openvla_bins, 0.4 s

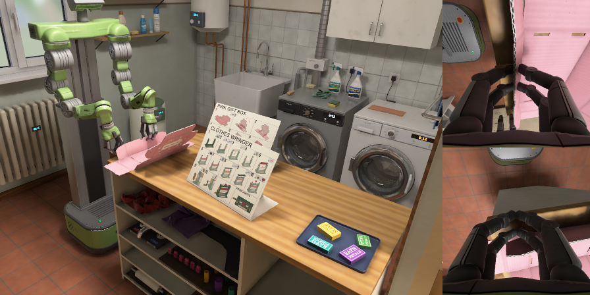R -576 18 1908, 8 84 54, 67 -45 59, 0, tips 19 -7 146, 18 6 146, -18 7 146, -18 -6 146. L -418 -51 2027, -3 97 22, 75 17 -64, 0, tips 18 8 143, 18 -5 142, -18 -6 142, -18 7 142. Base. Camera 1739, 4 -90 -43

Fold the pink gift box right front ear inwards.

160 127 102 163 143 100 0 128 128 128 128 128 128 128 128 128 128 128 128 128 128 128 128 128 128 0 128 128 128 128 128 128 128 128 128 128 127 127 128 128 128
